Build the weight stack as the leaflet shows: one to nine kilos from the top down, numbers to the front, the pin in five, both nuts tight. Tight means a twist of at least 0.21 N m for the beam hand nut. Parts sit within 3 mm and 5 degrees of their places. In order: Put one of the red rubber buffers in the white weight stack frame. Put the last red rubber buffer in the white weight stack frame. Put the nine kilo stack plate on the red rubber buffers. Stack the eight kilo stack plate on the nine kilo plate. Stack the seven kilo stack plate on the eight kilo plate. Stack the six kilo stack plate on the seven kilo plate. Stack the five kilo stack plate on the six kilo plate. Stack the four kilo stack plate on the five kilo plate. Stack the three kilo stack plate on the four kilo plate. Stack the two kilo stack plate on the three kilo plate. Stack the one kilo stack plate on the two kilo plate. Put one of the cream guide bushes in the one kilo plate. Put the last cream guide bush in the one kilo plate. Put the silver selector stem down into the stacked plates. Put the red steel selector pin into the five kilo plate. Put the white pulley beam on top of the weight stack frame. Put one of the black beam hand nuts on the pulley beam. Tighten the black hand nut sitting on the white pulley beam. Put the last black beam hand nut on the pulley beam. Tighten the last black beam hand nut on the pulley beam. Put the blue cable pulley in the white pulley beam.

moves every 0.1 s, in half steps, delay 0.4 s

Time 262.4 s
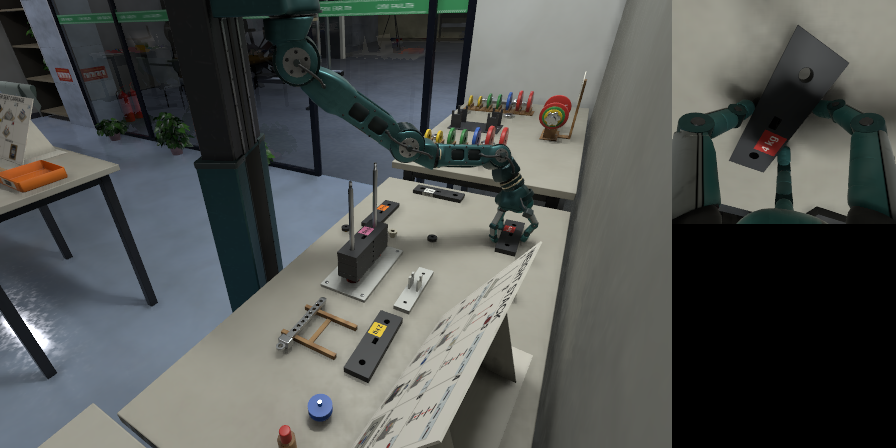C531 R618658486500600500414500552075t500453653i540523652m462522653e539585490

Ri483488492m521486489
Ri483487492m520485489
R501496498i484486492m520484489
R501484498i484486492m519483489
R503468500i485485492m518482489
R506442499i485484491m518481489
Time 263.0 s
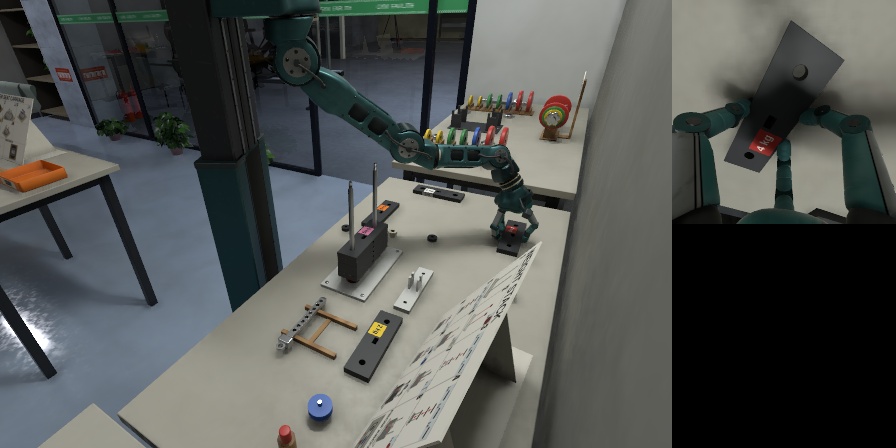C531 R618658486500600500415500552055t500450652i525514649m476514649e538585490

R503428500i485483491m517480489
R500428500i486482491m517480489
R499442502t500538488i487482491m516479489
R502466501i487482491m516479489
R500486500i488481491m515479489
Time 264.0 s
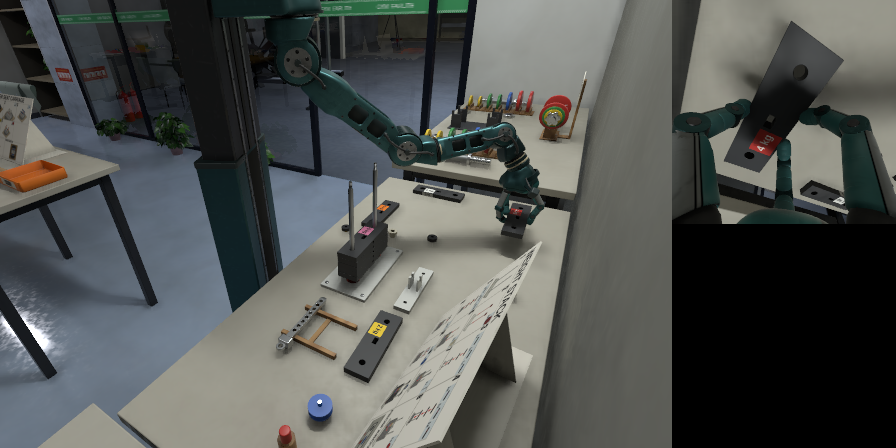C531 R618643485499600500415499552055t500450652i525514649m476514650e537587489

Ri492480493m511477490 B478500515
Ri493480493m511477490 B470499522
R492488504i494479493m510476490 B462499528
Ri494479493m510476491 B455499532
R497492500i494478493m510476491 B449498535
Ri495478493m510477491 B443498540
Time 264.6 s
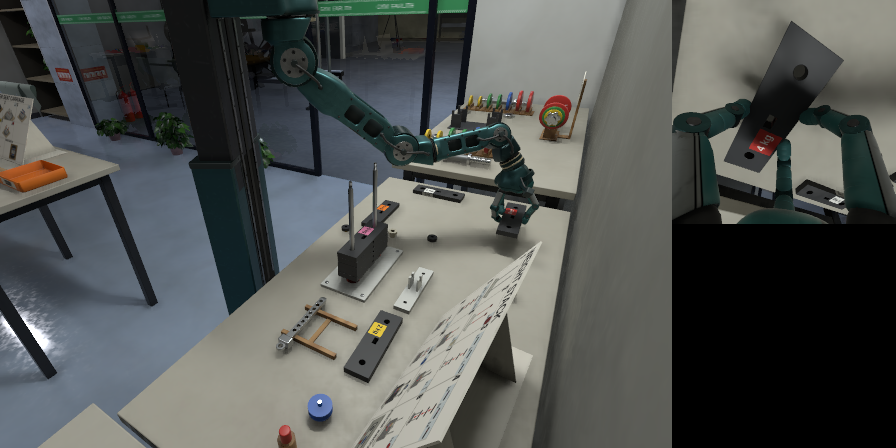C531 R614643489499600500414499551055t500450652i525514650m476514650e532587491

Ri495478493m510477491 B438497541
Ri495478493m510477491 B434497543
R496490502500498497500i495478493m510477491 B432497545
Ri495478494m510477491 B431497545
R498492499i495478494m510477491 B430497546
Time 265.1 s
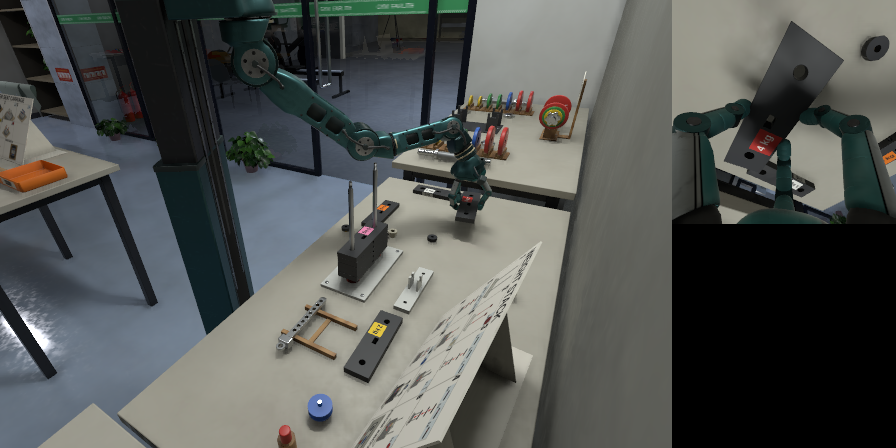C531 R587643511499600500408499540055t500450652i525514649m475514650e506587504

Ri495478494m510477491 B431497545
Ri495478494m510477491 B433497544
Ri495478494m510477491 B436497542
Ri495478494m510477491 B440497539
Ri495478494m510477491 B446498535
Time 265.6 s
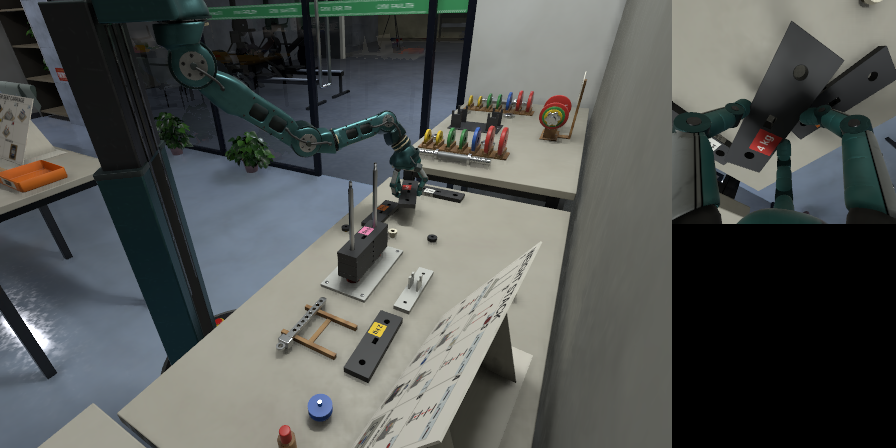C531 R543643536500600500403500522055t500450652i525514649m475514650e465587515

Ri495478494m510477491 B452498530
Ri495478494m510477491 B459498526
R503494500i495478494m510477491 B467499521
Ri495478494m510477491 B475499514
R505494497i495478494m510477491 B483499510
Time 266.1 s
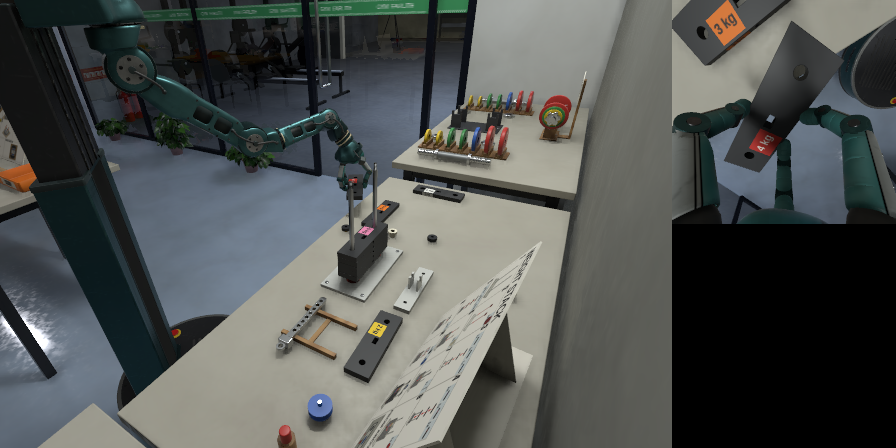C531 R500643552500600500400500507055t500450652i525514649m475514650e426587518

Ri496478494m510477491 B492499505
Ri496478494m510477491
Ri496478494m510477491
Ri496478494m510477491
Ri496478494m510477491
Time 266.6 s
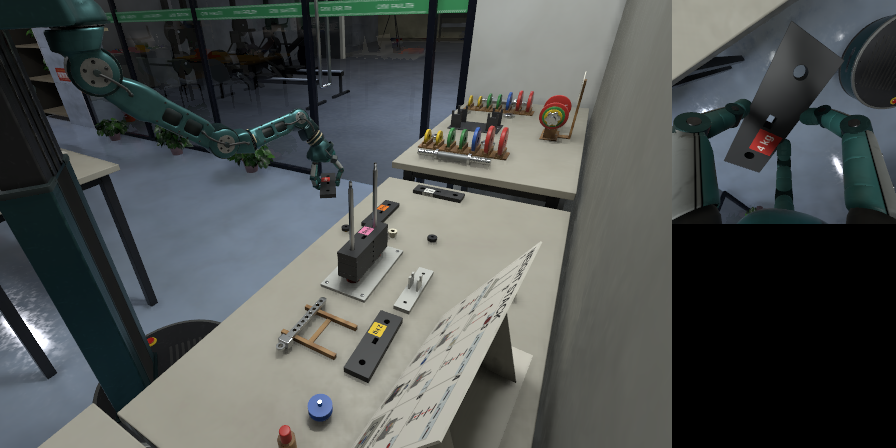C531 R478643557500600500400500499055t500450652i525514649m475514650e407587518

Ri496478494m510477491
Rt500538487i496479494m510477491
Ri496479494m510477491
Ri496479494m510477491
Ri496479494m510477491
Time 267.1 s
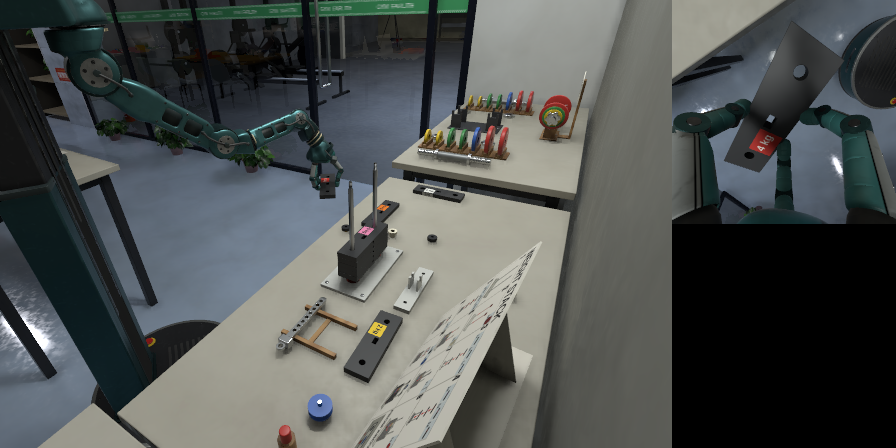C531 R479643556500600500400500499055t500450652i525514649m475514650e407587518

Ri496479494m510477491 B500500500
R509476479500504497500i496479494m510477491
R526454454500510497500i496479494m510477491
R534434428500514500500i496479494m510477491
R531422412500518500500i496479494m510477491
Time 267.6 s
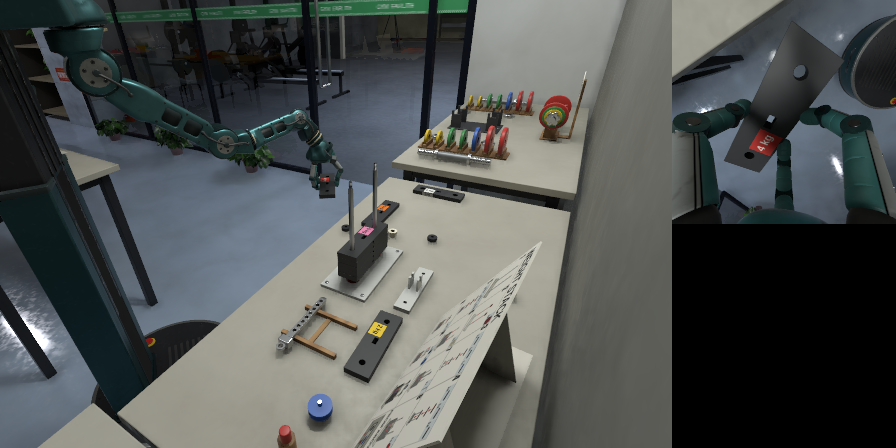C531 R478643557500600500400500499055t500450652i525515649m475514650e407587518

R524416402498518499500i496479494m510477491
R515416400498518499500i496479494m510477491
R512416400500518500500i496479494m510477491
R512416400500518500500i496479495m510477492
R514416399498518499500i496479495m510477492
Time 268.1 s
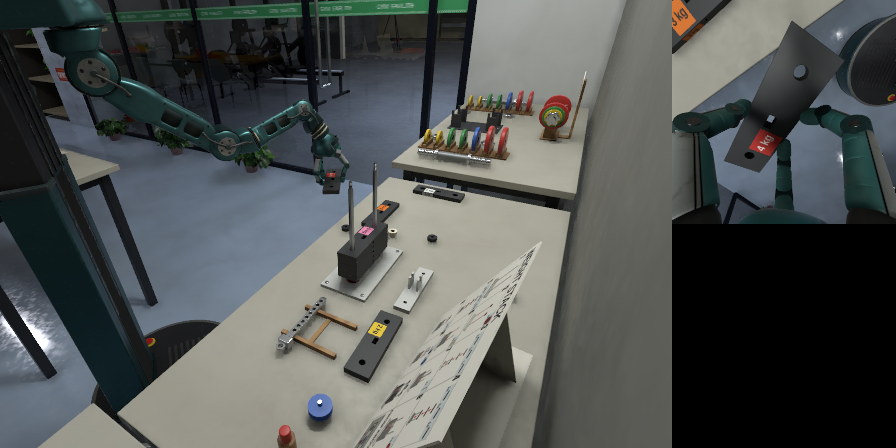C531 R485632543500600500400500509055t500450652i525515649m475514650e411587512

R514418399498518499500i496479495m510477491
R511416399498518499500i496479495m510477491
R509416398498516499500i496479495m510477491
R506418398500516497500i496479495m510477491
R506418398500516497500i496479495m510477491
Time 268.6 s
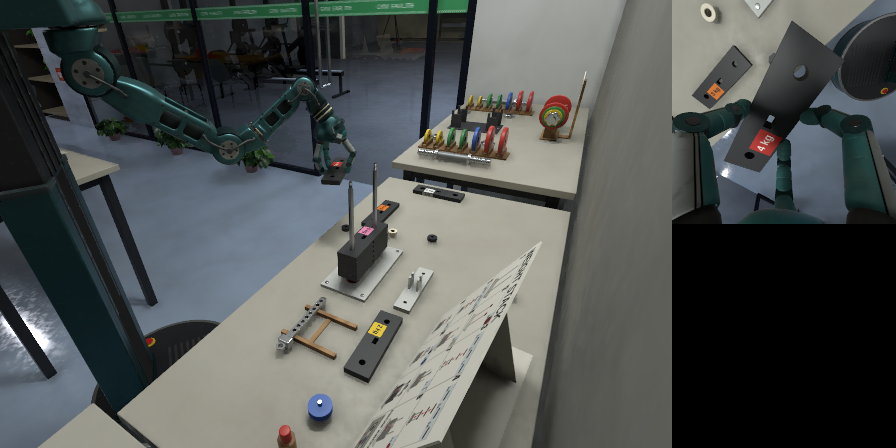C531 R489611516499600500403499525055t500450652i525515649m475514650e417585501

R508418399500516500500i496479495m510477491
R509418401499516502500i496479495m510477491
R510432406499516502500i497479495m510477491
R507448414502514501500t500538487i497479495m510477491
R502482443500510500500i497479495m510477491
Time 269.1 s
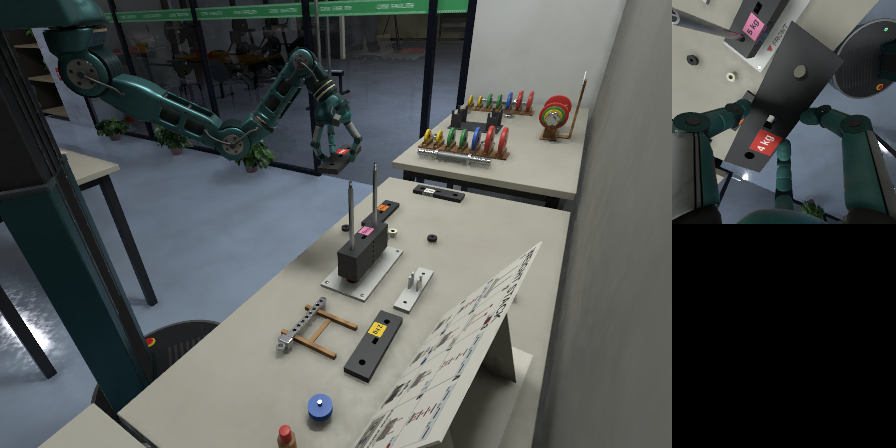C531 R492590488500600500409500540055t500450652i525515649m475514650e427577489

R499514476i497479495m510477491
R498524499i497479495m510477491
R499506504498500499500i497479495m510477491
R499494502i497479495m510477491
Ri497479495m510477491
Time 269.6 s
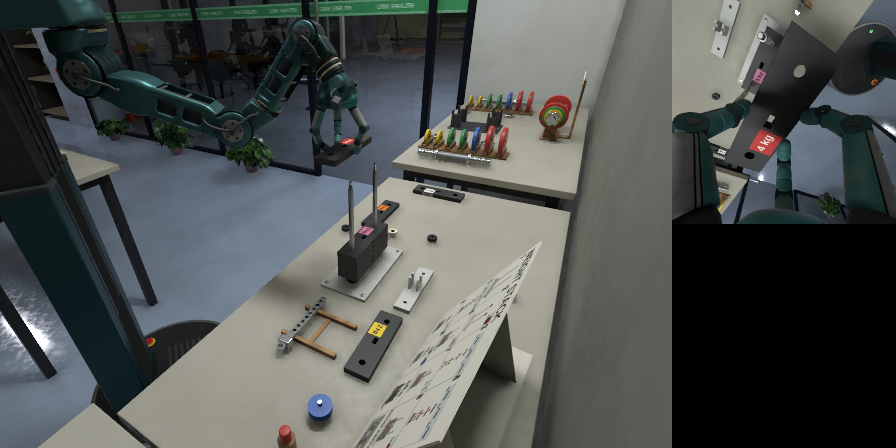C531 R494577464498600502415497552055t500450652i525515649m475514650e433565476

Ri497479495m510477491
Ri497479495m510477491
R496492502i497479495m510477491
R496490502i497479495m510477491
R496490502i497479495m510477491
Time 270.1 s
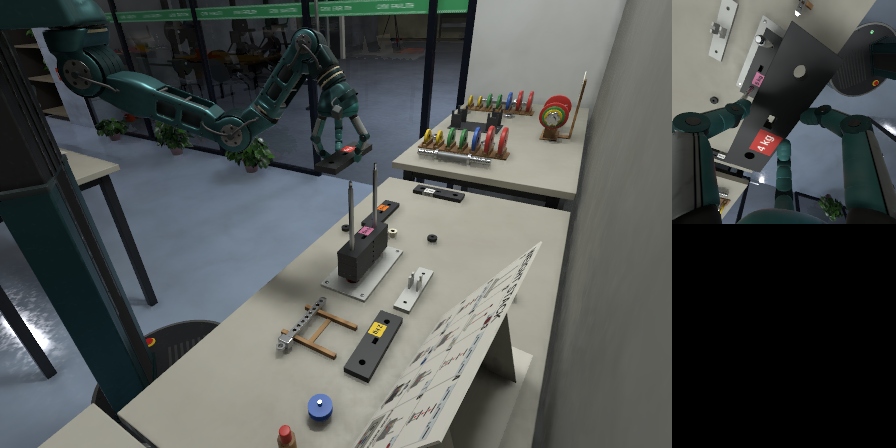C531 R494581464498600501415497553055t500450652i525515649m475514650e432567476

Ri497479495m510477491
Ri497479495m510477491
Ri497479495m510477491
R504492495i497479495m510477491
R524492483i497479495m510477491
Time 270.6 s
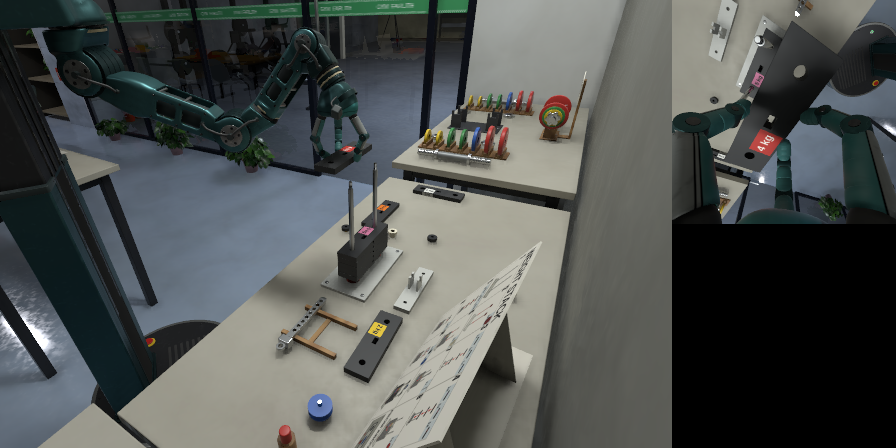C531 R494581464498600501415497552055t500450652i525515649m475514650e432567476

R539492470i497479495m510477491
R540494468501502498500i497479495m510477491
R533494475i497479495m510477491
R520490485i497479495m510477491
R511494493i497479495m510477491
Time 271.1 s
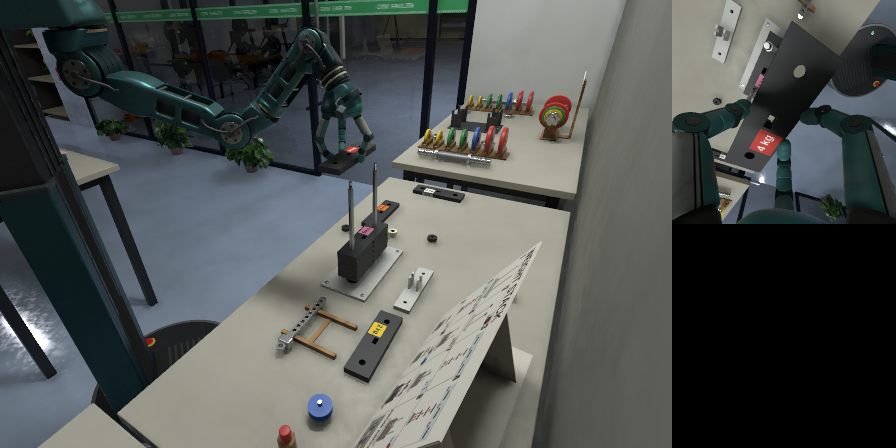C531 R498581462497600501415497552055t500450652i525515649m475514650e433566475

R504506498i497479495m510477491
R498520499i497479495m510477491
R498528499i497479495m510477491
R498526499i497479495m510477491
R497510500i497479495m510477491
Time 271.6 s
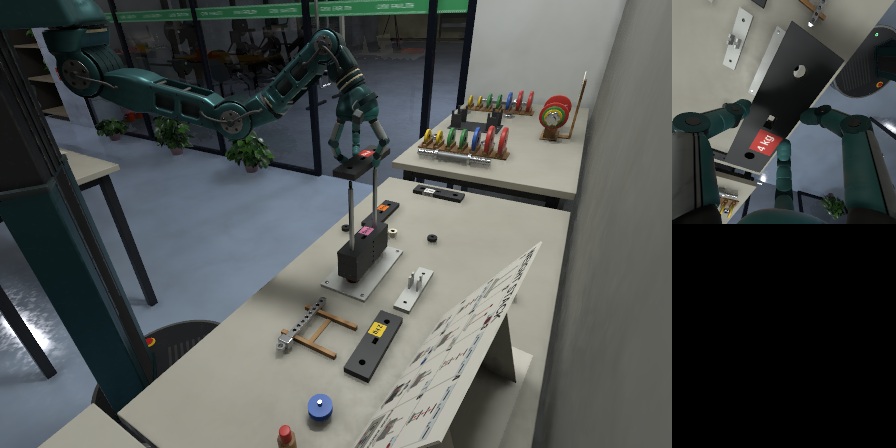C531 R505582457497600502415497553055t500450652i525515649m475514650e435558471

Ri497479495m510477491
Ri497479495m510477491
Ri497479495m510477491
Ri497479495m510477491
Ri497479495m510477491
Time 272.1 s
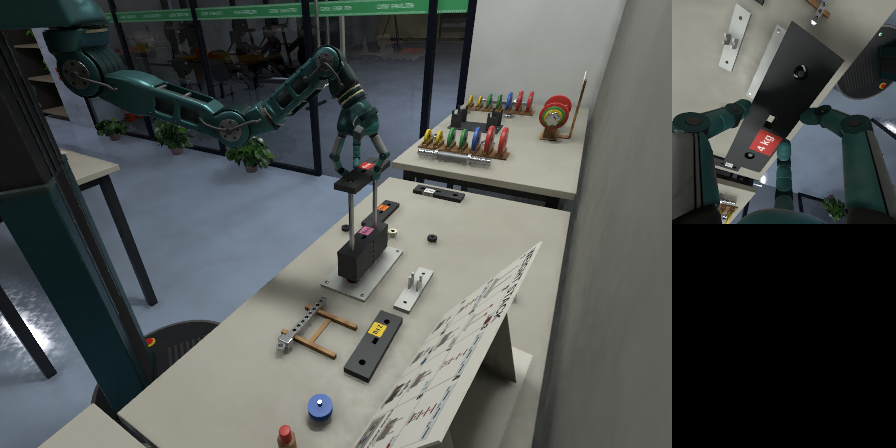C531 R505589457497600502415497553055t500450652i525515649m475514650e434563471

R497496500498500499500i497479495m510477491
R497500500i497479495m510477491
R497508500i497479495m510477491
R497516500i497479495m510477491
R497536500498500499500i497479495m510477491
R497558500i497479495m510477491
R497578500i497479494m510477491
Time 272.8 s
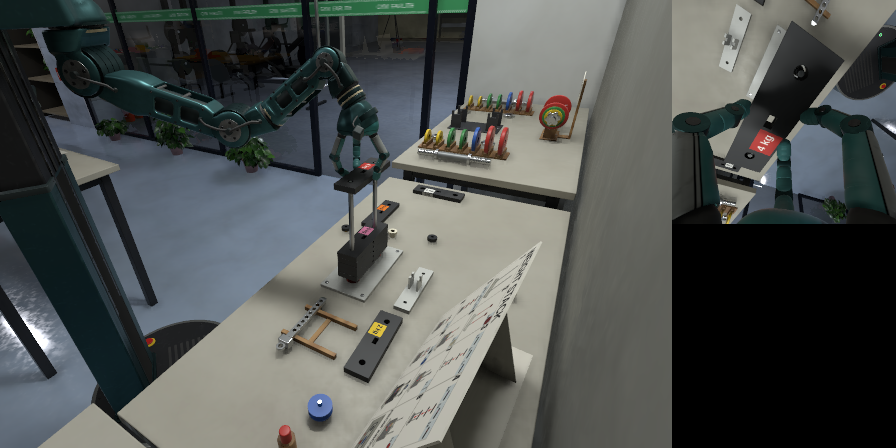C531 R505590457498600501415497553055t500450652i525515649m475514650e434563471

R499590502i497479495m510477491
R499592502i497479495m510477491
R497588500i497479495m510477491
R497572500i497479495m510477491
R497554500i497479495m510477491
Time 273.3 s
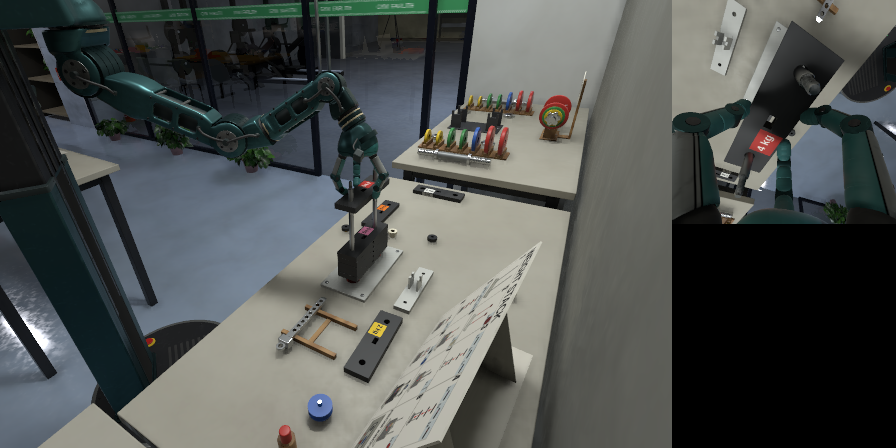C531 R505604457497600501415497553055t500450652i525515649m475514650e430571472

R499534502i497479495m510477491
R497524500i497479495m510477491
R498510499i497479495m510477491
R498500499i497479495m510477491
Ri497479495m510477491
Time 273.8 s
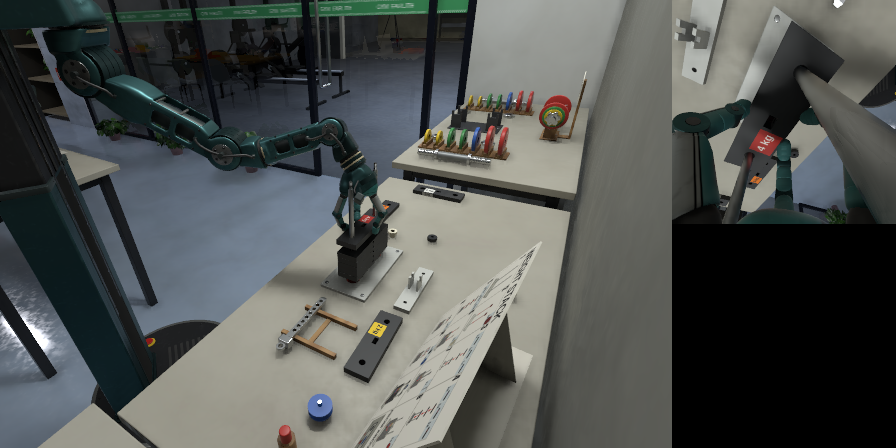C531 R505628457497600501415497553055t500450652i525515649m475514650e426578472

Ri497479495m510477491
Rt500529492i499485497m506485495
Rt500484500i512507500m489507500
Rt500477498
Rt500475497i512507500m489506499
R499506502t500491499i513508500m488507499
R499508502t500506502i508505501m491505501
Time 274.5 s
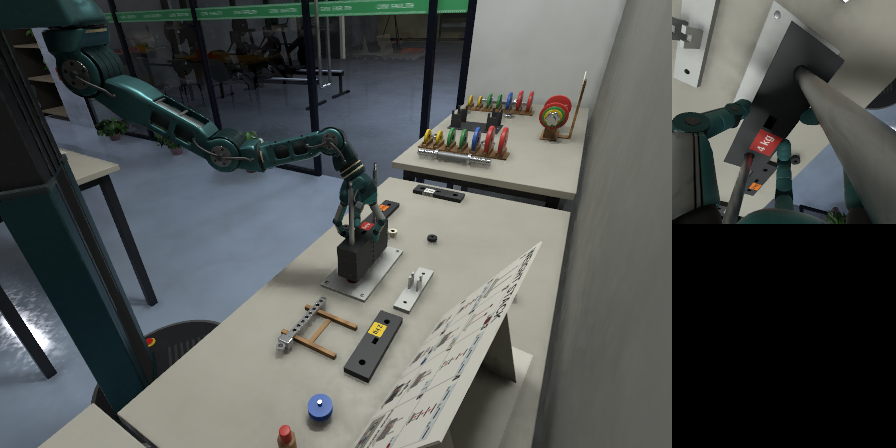C531 R505632457498600501415498553055t500450652i525515649m475514650e425579472

Rt500511503i504502503m496503503
Rt500508502m500500503
Ri498499502
hold
Rt500501500
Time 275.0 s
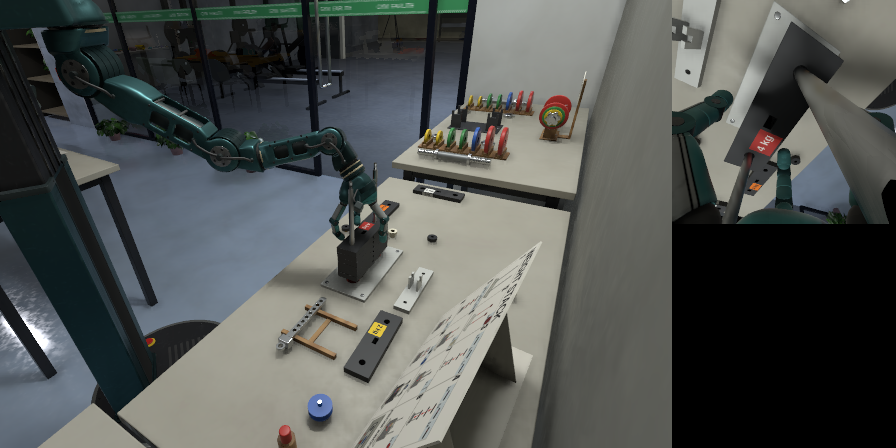C531 R505632457498600501415498553094t500430651i542525650m459523649e425579473

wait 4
R503500500
hold
hold
hold
R500472500t500504500i508504500m491505500
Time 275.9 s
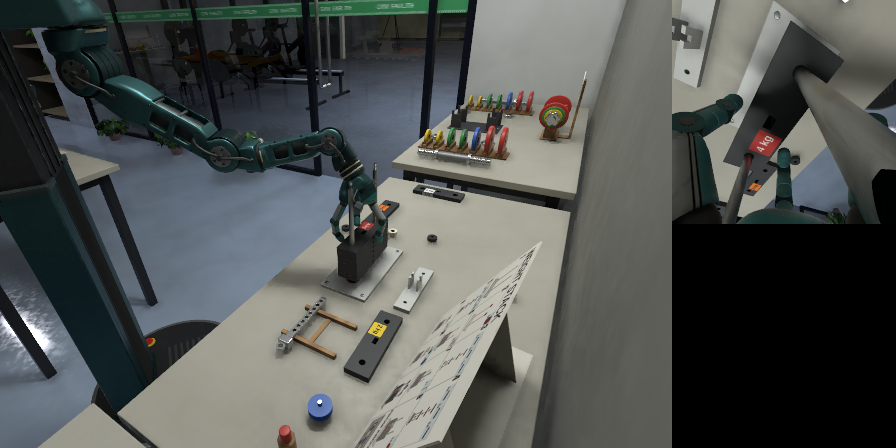C531 R505632457498600501415498553088t500438653i542524652m459523652e425579473

R501440498t500503500i509505500m490506500
R505410497
R507392495
R505378497
R503374500
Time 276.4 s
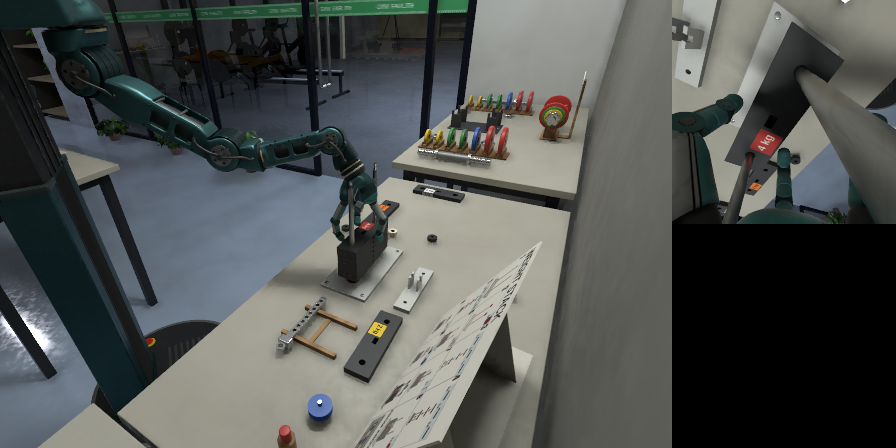C531 R505630457498600501415498553089t500439653i543525653m458524652e426578472

R503378505500498500500
R511394519500496500500
R525456553500492497500
R533522587499488494500
R522562604501488496500
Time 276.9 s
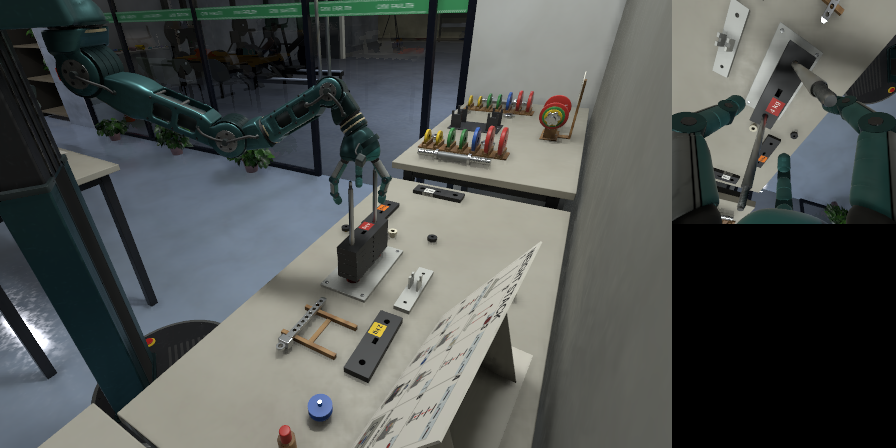C531 R506600456499600501415499553100t500441653i550529652m450529652e432568472

R504570608500490497500
R480568604500492500500
R462564600
R452564597500498503500
R447564596499498504500
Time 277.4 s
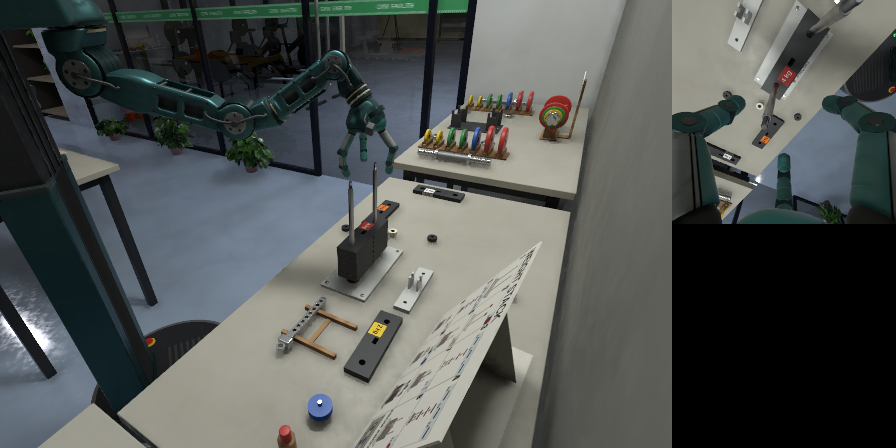C531 R512594472502600501411501546100t500441653i550529652m450529652e435562480

R446562595
R446562595499496502500
R444562594
R443562595502496501500
R444562594
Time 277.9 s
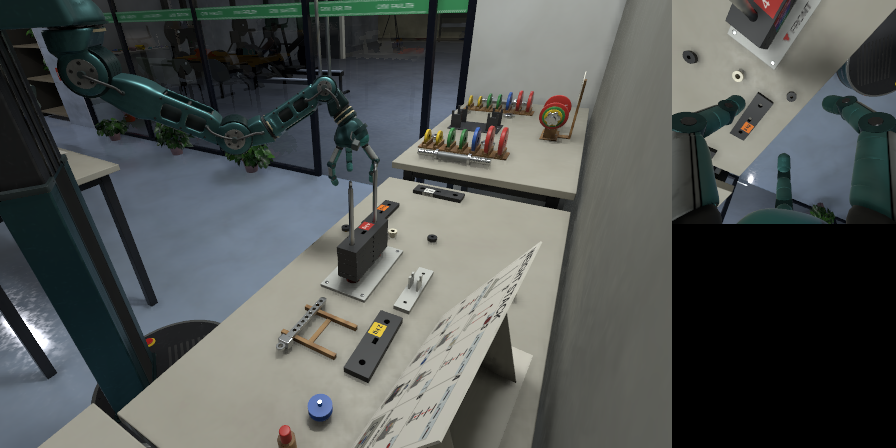C531 R502612500500600500409500542100t500441653i550529652m450529652e425577495

R444562594500496500500
R444558588500496500500
R444554578500496500500
R454542558501496498500
R465530538
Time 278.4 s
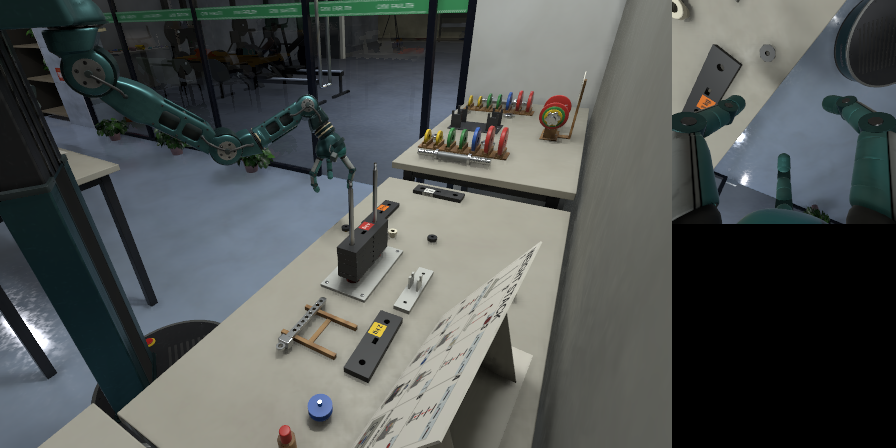C531 R487629526499600500408500540100t500441653i550529652m450529652e413588506

R481514521500498500500
hold
hold
hold
B504500497
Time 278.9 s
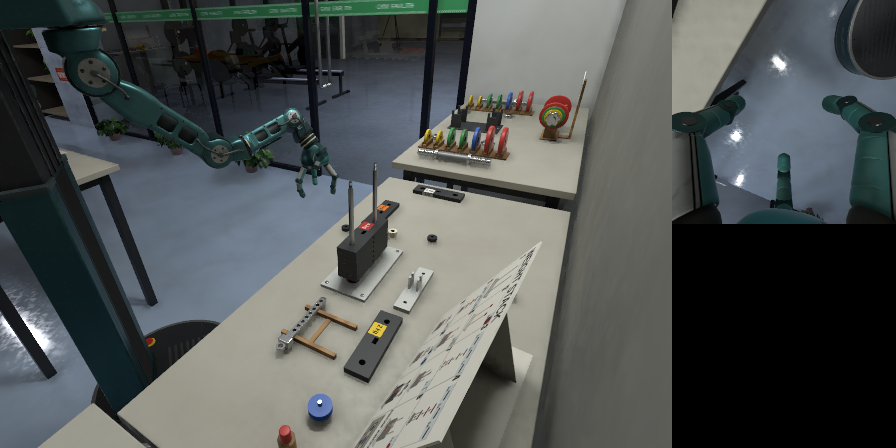C531 R474642545500600500407501537100t500441653i550529652m450529652e403593514

B515500490
B529499479
R507506501 B543499469
R510508500 B552498463
B557498460
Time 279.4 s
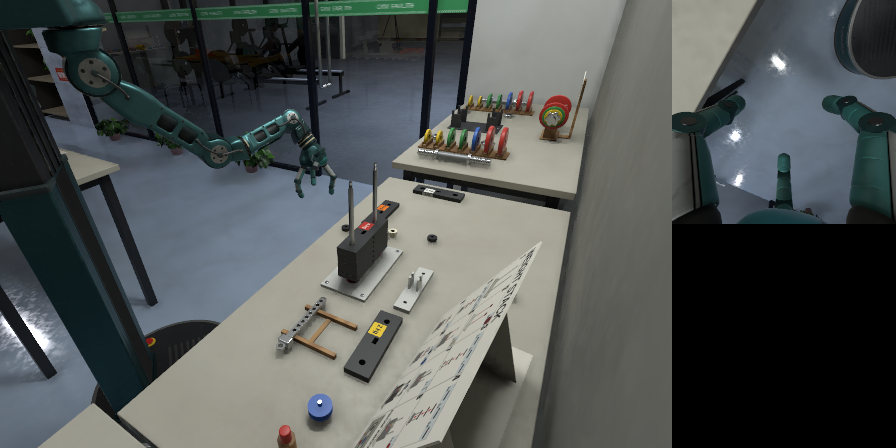C531 R473642545500600500407500536100t500441653i550529652m450529652e403593514

B556498460
B551498464
B541499471
B527499482
R494496501 B512500492
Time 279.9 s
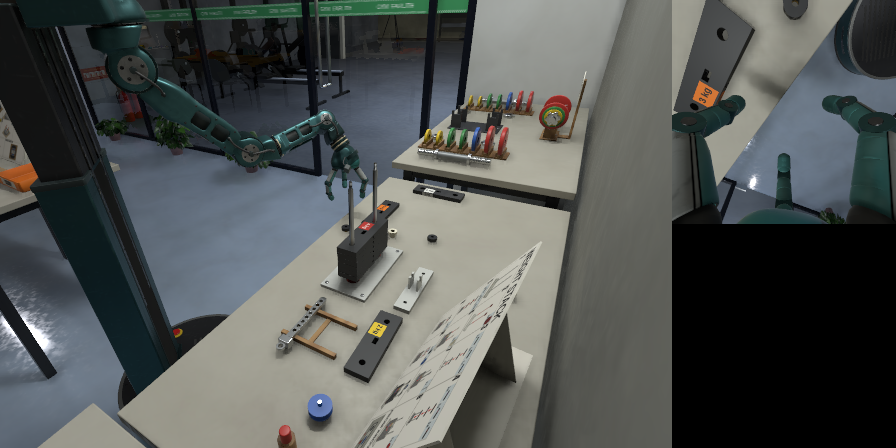C531 R504643536500600499412500547100t500441653i550529652m450529652e430593514

R492494501501500498500
hold
hold
hold
hold
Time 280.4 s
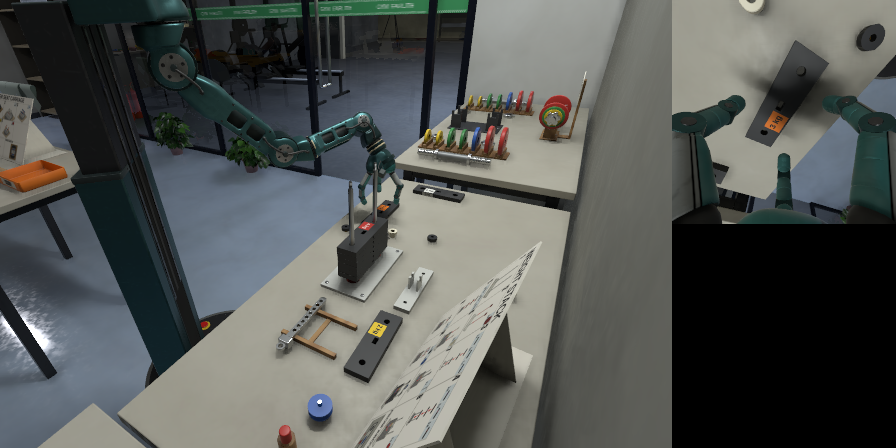C531 R527643527499600500417500555100t500441653i550529652m450529652e451593512

hold
hold
R497524500t500503500i498499500m502499500
R499552504t500506500i496497500m505497500
R500560503
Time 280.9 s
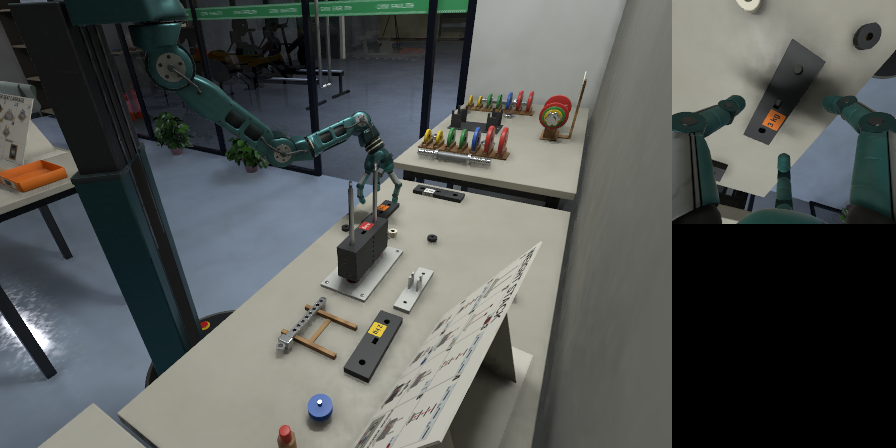C531 R526642528500600500416500555100t500441653i550529652m450529652e451593512

R502552501i496497500m505497500
R500540500t500499500i499499500m501499500
R499528502t500507499i491495499m509495499
R499516502t500502500i498499500m501499500
Rt500505500i493496500m507496500
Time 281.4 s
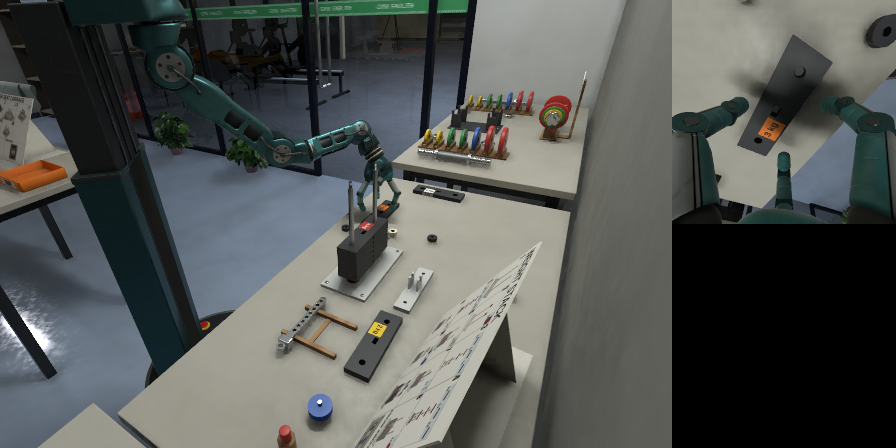C531 R526651528500600500416500555092t500446653i547527652m453527652e450593512

Rt500499501i502501501m497501501
Rt500499500
Rt500503500i498499500m502499500
Rt500505500i496498500
Rt500505500
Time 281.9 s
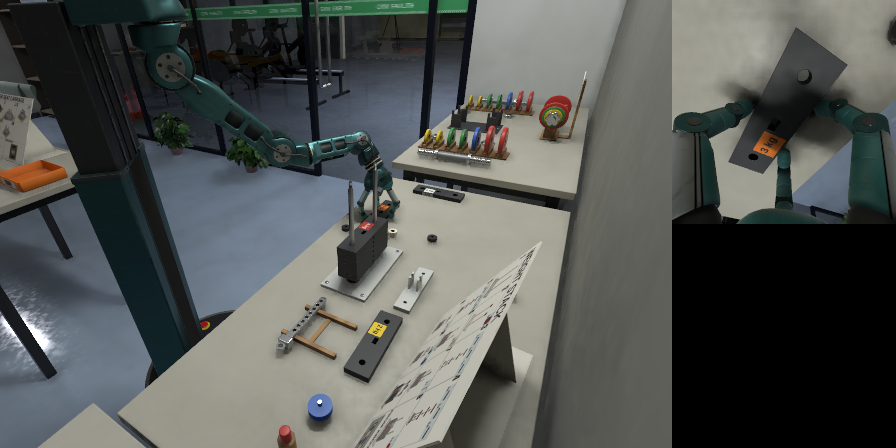C531 R526658528500600500416500555079t500451652i541524652m460523652e451593512

Rt500500499i496497500m504498500
Rt500499500i496497500m504498500
Ri499500500m504498500
Rm504498500
Rm504498500
Rm504497500
hold
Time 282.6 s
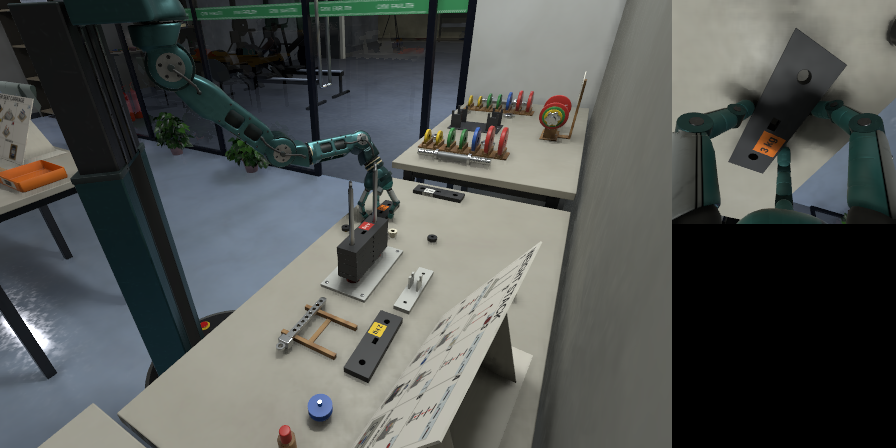C531 R526658528500600500416500555074t500452652i538522653m462522652e451593512

Rm505497500
hold
hold
Rm505497500
hold
Rm506497499
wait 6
Rt500507499i492495498m510495497
Rt500520495i476486492m525486490
Rt500532491i464479484m537479481
Rt500535489i467481484m536479480
Rt500536489i475485487m529483484
Ri481488490m523485487
Ri483488491m521485488
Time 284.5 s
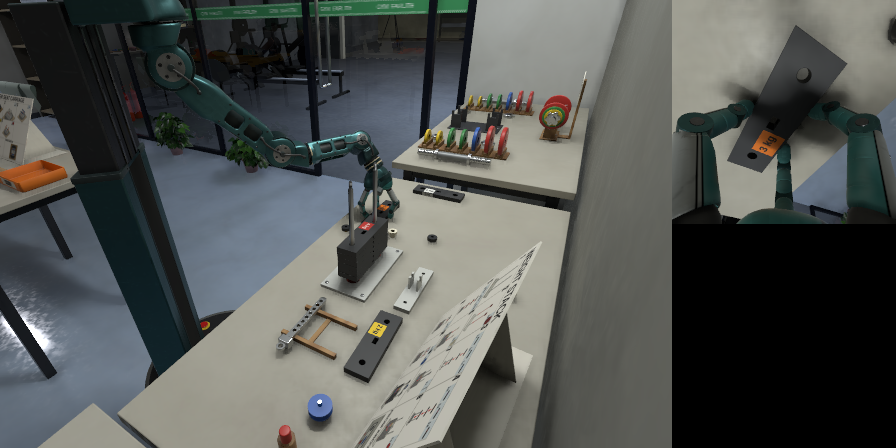C531 R525658528500600500416500555064t500452652i532519651m469518652e450593512

Ri484487491m521484488
Ri484486491m520483488
R503496500i485485491m519482488
R503482500i485485491m519481488
R503466500i486484491m518480488
R503442500i486483491m518480487
R500424500i487483491m517479487
R500428500i487483491m517479487
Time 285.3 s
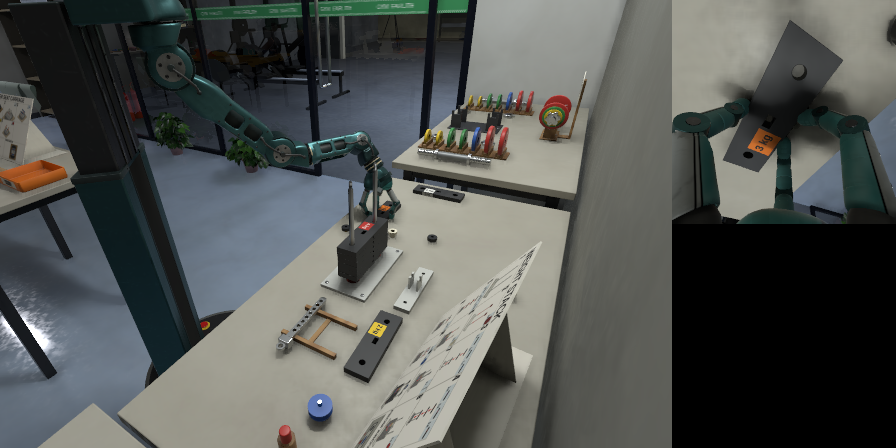C531 R525658528500600500416500555052t500448652i523513649m478513650e450593512

R500446500i488482491m516479487
R500470500i489482492m516478488
Ri489482492m515478488
Ri490482492m514478488
Ri491481492m514477488
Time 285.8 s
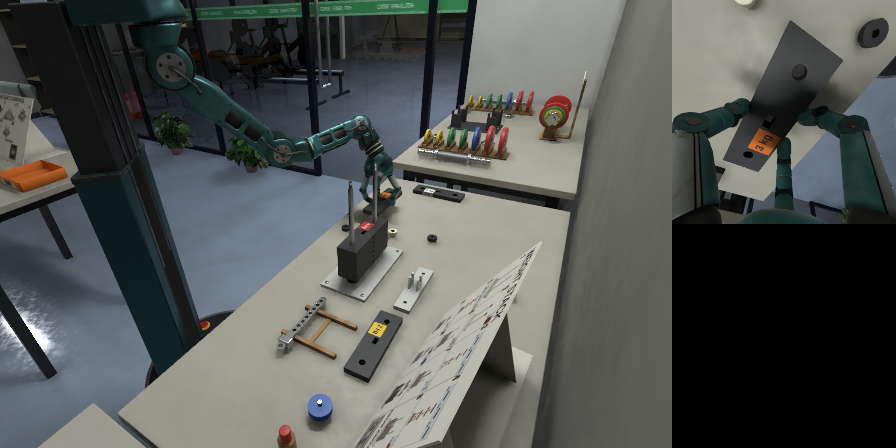C531 R526644528500600500416500555052t500448652i523513649m478513650e450593511

Rt500538488i492481492m513477488
Ri492481493m513477488
R498490499i493481493m512476488
R498482499i494481493m512476488e499490502
R497472500i494480493m511476489e499478502
R499462502i495480493m511476489e499466502
R498454499i495479493m511476489e499460502
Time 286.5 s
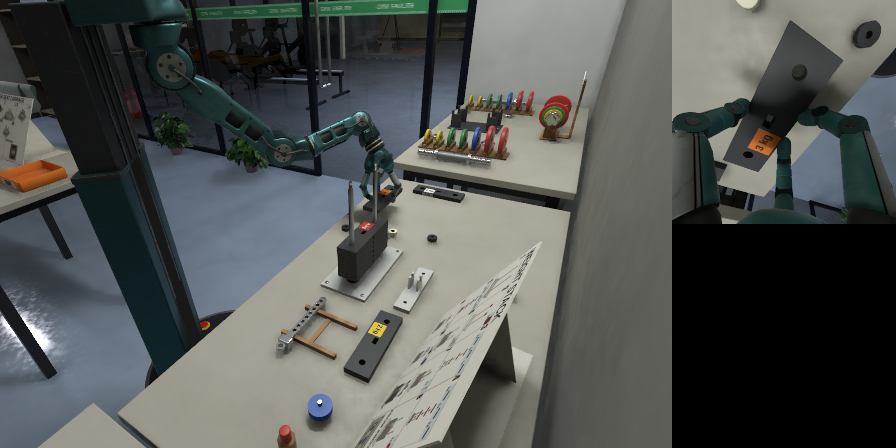C531 R526642528500600500416499555052t500448652i523513649m478513650e451593512

R498444499i495479493m511477489e502456501
R498436499i495479494m511477490e502456501
R497442500i495479494m511477490e502458501
R500450500i496479494m511477490e500458503
R498454499i496479494m511477490e499458502
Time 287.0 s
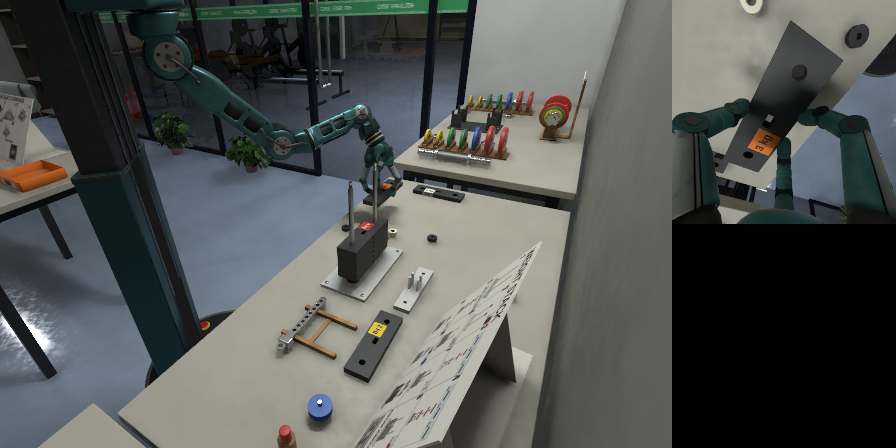C531 R526636528500600500416499555053t500449652i523513649m478513650e451586512

R500450500i496479494m511477490e499456502
R497448500i496479494m511477490e499456502
R497448500i496479494m511477490e499456502
R498450499i496479494m511477490e500456500
R498450499i496479494m511477490e500456500
